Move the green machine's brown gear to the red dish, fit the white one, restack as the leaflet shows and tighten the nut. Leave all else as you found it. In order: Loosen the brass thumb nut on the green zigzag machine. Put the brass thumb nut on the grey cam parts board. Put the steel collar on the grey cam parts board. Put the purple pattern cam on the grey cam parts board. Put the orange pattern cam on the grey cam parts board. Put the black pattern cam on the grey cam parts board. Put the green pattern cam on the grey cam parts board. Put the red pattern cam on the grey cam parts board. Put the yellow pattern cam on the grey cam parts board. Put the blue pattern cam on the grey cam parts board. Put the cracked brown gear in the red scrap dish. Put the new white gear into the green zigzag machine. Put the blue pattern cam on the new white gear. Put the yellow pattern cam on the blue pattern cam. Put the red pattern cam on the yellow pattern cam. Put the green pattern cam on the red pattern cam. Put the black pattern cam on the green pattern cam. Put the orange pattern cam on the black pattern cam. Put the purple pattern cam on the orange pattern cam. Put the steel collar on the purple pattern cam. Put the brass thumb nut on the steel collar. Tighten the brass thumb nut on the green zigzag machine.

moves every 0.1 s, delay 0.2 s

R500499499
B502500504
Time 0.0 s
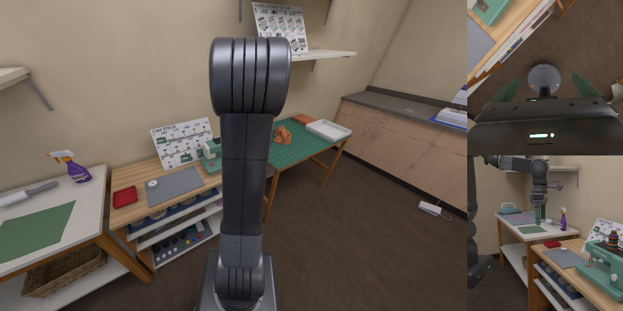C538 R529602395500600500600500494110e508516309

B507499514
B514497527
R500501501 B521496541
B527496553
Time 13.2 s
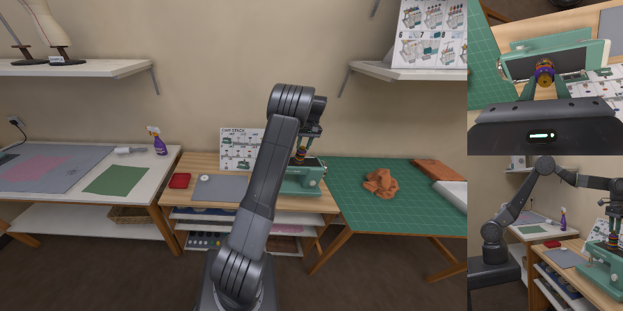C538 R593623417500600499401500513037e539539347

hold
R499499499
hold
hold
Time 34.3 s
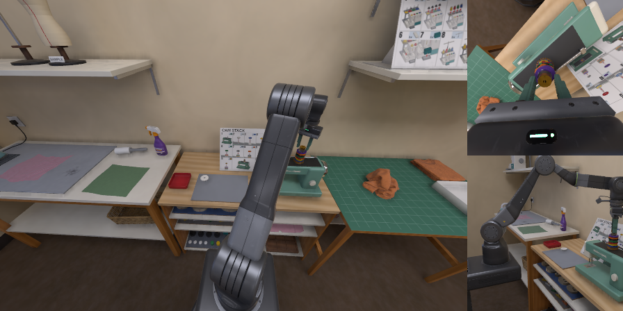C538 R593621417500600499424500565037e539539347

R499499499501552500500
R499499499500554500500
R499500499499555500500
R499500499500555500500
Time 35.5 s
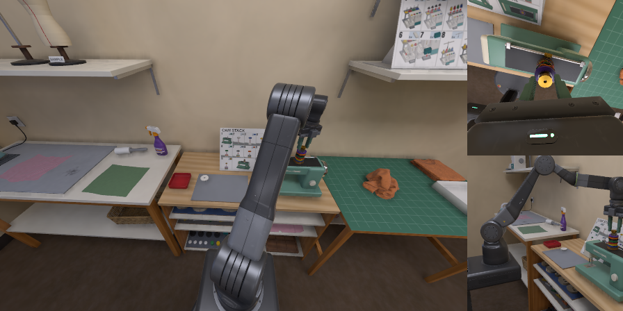C538 R593622417500600500600500508037e539539346

R499499499500555500500
R499499499500555500500
R499499499500555500500
R499499499500555500500
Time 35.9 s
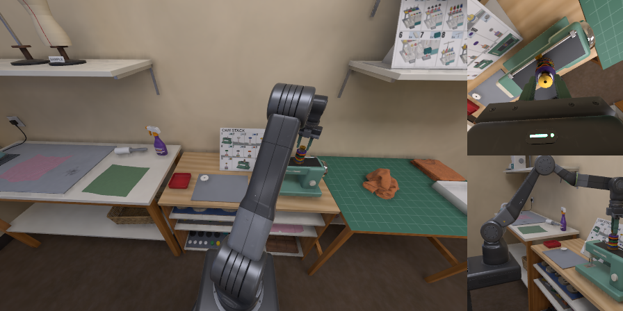C538 R594622417500600500573500432037e539539346

R499499499500554500500
R499499499500554500500
R499499499500555499500
R499499499500555499500
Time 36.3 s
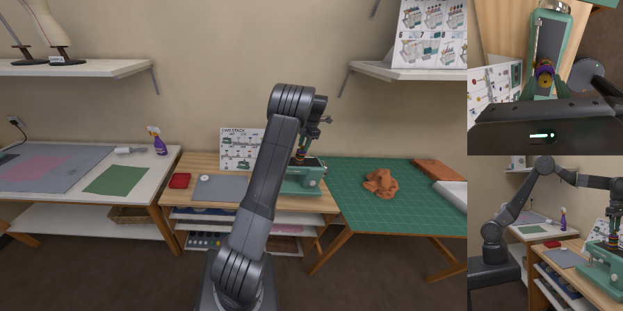C538 R594622417500600500511500401037e539539346

R498499499500555500500
R499499499500555500500
R499499499500555500500
R499499499500555500500
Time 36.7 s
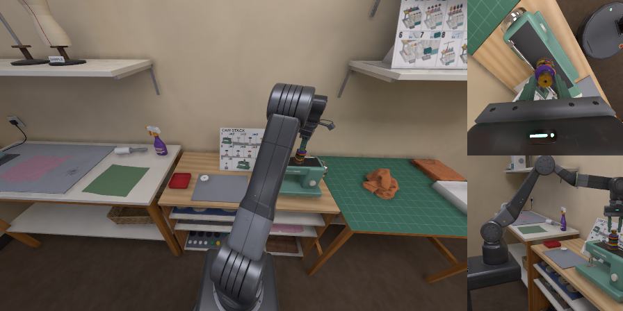C538 R593622417500600500435500424037e539539347

R499499499500549499500
R499499499500540499500
R498499499500526500500
R499499499500512500500
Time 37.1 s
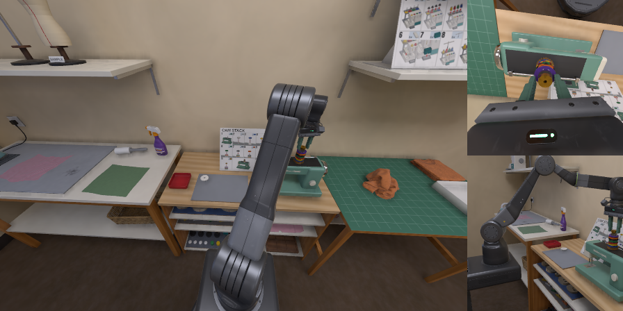C538 R594622417500600499400500500037e539539347

hold
hold
R499499499501499500463
hold
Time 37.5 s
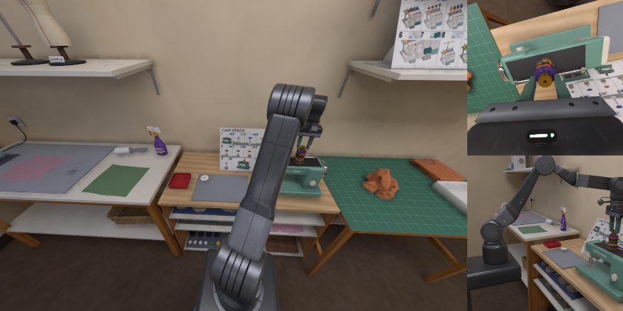C538 R594622417500600499402500517037e539539347

hold
hold
hold
hold
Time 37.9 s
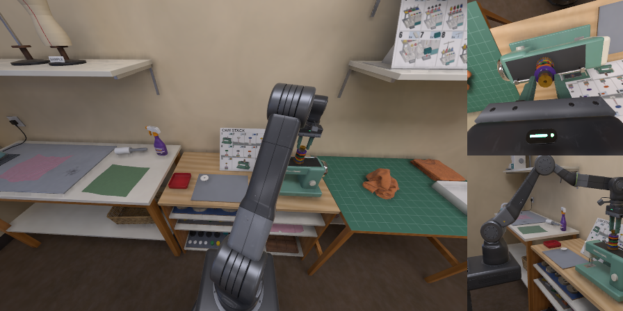C538 R594622417500600500401500517037e539539346

hold
hold
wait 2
R499499499500488500500
R499499499500474500500
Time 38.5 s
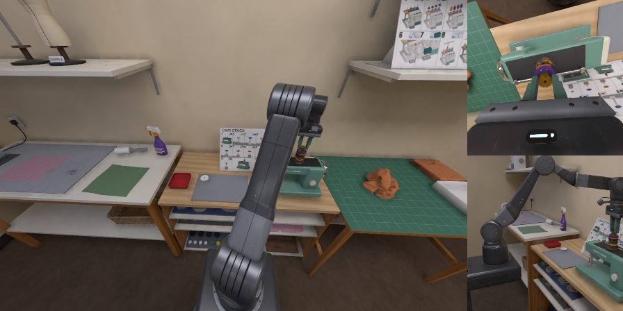C538 R594622417500600500401500517028e539539346

R499499499500461500500
R499499499500452500500
R499499499500448500500
R499499499500447500500
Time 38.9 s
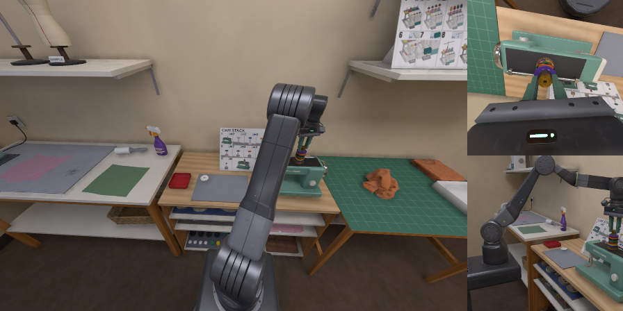C538 R594622417500600500404500473028e539539347

R499499499500447500500
R499499499500446500500
R499498499500446500500
R499498499500447500500
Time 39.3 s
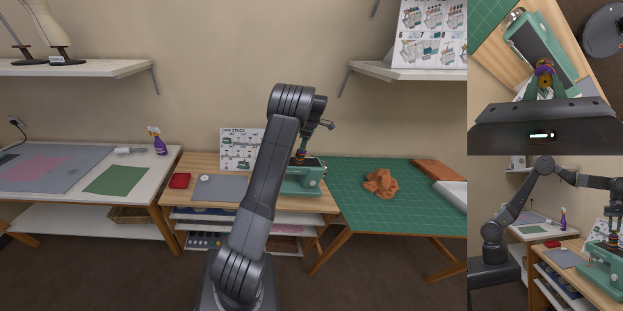C538 R593622417500600500461500408028e539539347

R499498499500447500500
R499498499500447500500
R499498499500446500500
R499498500500446500500
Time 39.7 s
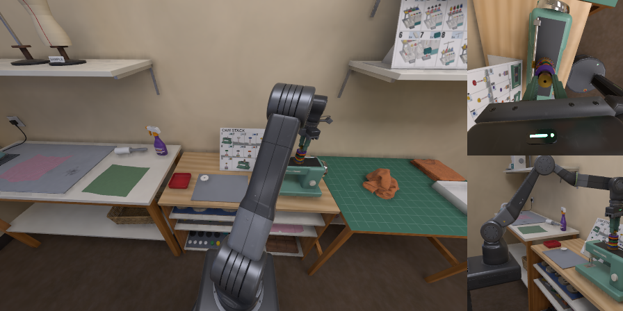C538 R593622417500600500538500407028e539539346

R499498500500447500500
R499498500500447500500
R499498500500447500500
R499498500500446500500
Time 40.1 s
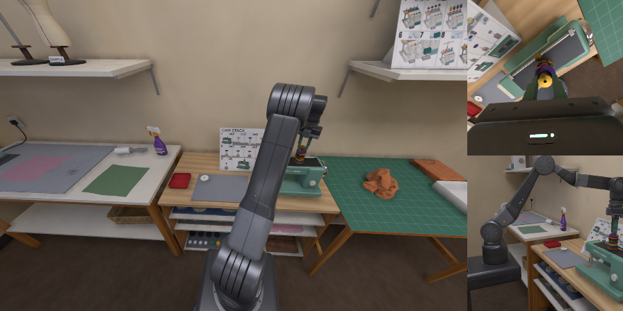C538 R593622417500600500593500463028e539539347

R499498500500446500500
R499498500500447500500
R499498500500447500500
R499498500500446501500
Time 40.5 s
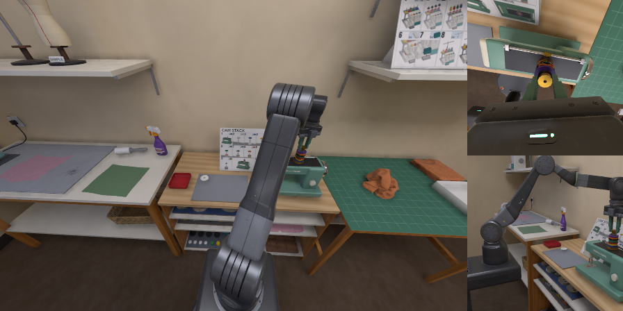C538 R594622417500600500595500531028e539539347

R498497500500446501500
R498497500500447500500
R498497500500447500500
R498497500500447500500
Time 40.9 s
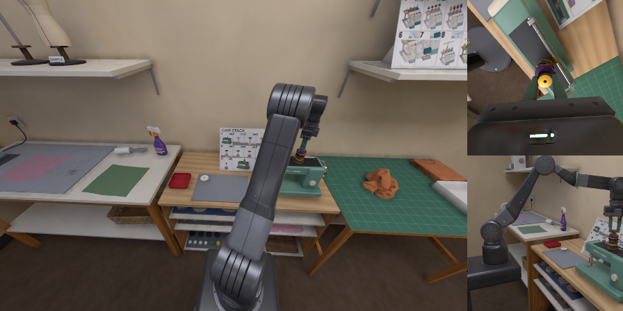C538 R594622417500600500544500590028e539539346

R498498499500447500500
R498499499500448501500
R498499499500456501500
R499499499500467500500
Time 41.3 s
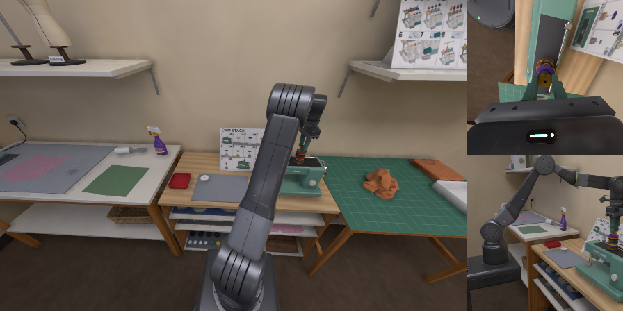C538 R593621417500600499458501591028e539539346

R499499499501482500500
hold
hold
R498492499
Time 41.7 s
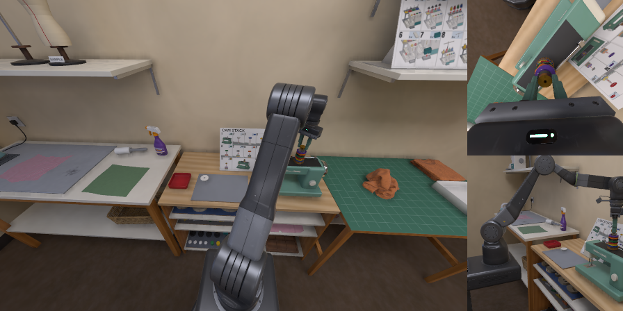C538 R594621417500600500433500574028e539539346

R497486499
R492486498500502500500
R485490497500506500500
R474495495500511500500
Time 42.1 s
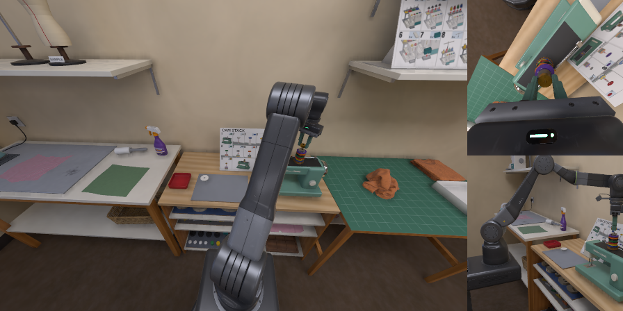C538 R592617417500600500434500575028e538537345

R465499493500514500500
R459503492500516500500
R457505492499518500500
R456507492500519500500
